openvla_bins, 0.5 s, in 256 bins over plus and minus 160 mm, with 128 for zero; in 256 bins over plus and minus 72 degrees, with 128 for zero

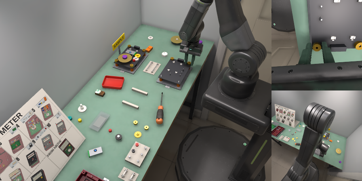R 294 -155 1343, 5 68 73, -91 -27 32, 23. Base. Camera 947, -5 -68 -73

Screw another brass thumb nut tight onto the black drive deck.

128 128 128 123 59 53 29 128 128 128
